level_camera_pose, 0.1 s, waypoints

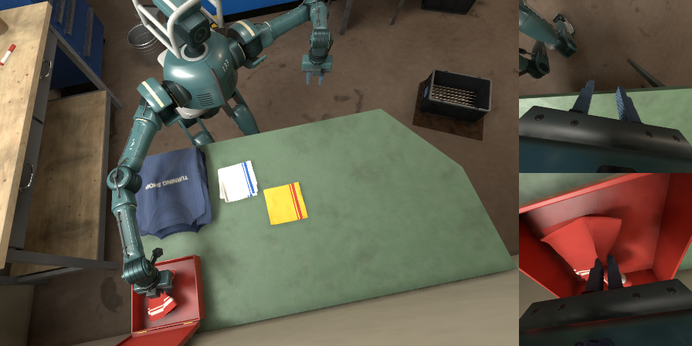R -404 977 -22, 4 96 -27, 98 1 18, 8. L 158 890 778, 1 100 0, 99 -1 -11, 38. Base. Camera 1843, -7 92 38, 100 8 0
R399744244504596473598501518008 L539723445501600500599499489038 B500500500

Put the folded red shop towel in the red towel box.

R402749245505596471598500517005 L539722445501600500599499488038
